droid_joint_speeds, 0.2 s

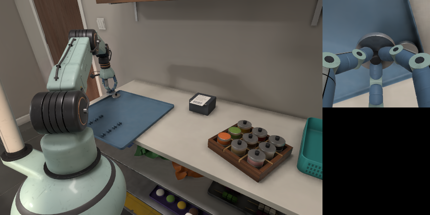R joints -31 61 49 -3 64 8, 578 357 92, 2 1 -100, 91 41 2, 9, tips 0 -13 145, 11 6 145, -11 6 145. Torso joints 307. Base. Camera -316 -475 605, 77 41 -49, 44 -90 -6

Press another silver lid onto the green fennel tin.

[0.27, -0.61, 0.97, 0.06, -0.34, -0.27, 1.00, 0.000, 0.000, 0.000, 0.000, 0.000, 0.000, 0.000, 0.000, 0.000, 0.000, 0.000, 0.000, 0.00]
